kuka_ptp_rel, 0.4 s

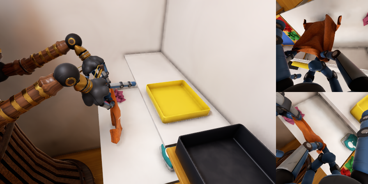R joints 4 -23 -17 134 5 -76 100, 487 -65 1121, 53 30 -79, 9 -95 -29, 1, tips 0 -10 179, 146 0 158, 1 11 178, 26 0 113. L joints 2 -19 -8 132 19 -82 -58, 503 88 1120, 47 -40 -79, -27 79 -56, 1, tips 0 6 176, 139 0 161, -1 -15 181, 26 0 113. Torso joints 677. Camera 395 -660 1615, 30 75 -59, 94 -35 3

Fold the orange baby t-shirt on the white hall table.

R: PTP_REL {A1 0.06, A2 -0.05, A3 0.04, A4 -0.14, A5 0.07, A6 0.17, A7 -0.12}
R: GRIP(0.0)
L: PTP_REL {A1 0.01, A2 -0.04, A3 0.03, A4 -0.14, A5 0.04, A6 0.17, A7 -0.10}
L: GRIP(0.0)
SET_torso({t1 36.6})
